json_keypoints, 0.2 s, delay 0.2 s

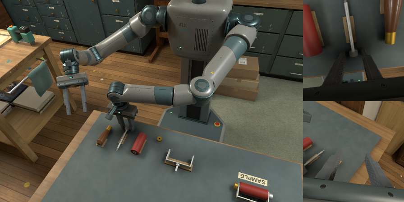R 681 -376 187, 70 43 -57, 53 -85 0, 60. L 587 -196 28, -6 0 -100, 4 -100 0, 40. Camera 1150 226 915, -62 -31 -72, -37 93 -7
{"right": {"points": [597.8, -428.3, 255.8, 660.1, -342.4, 186.9, 702.5, -410.5, 187.1]}, "left": {"points": [594.5, -195.7, 148.2, 587.9, -225.6, 28.4, 585.7, -166.0, 28.5]}}

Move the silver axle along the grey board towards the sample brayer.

{"right": {"points": [597.8, -428.4, 255.6, 660.1, -342.5, 186.8, 702.5, -410.6, 187.0]}, "left": {"points": [594.4, -196.4, 153.2, 587.1, -206.6, 33.5, 586.3, -186.6, 33.5]}}
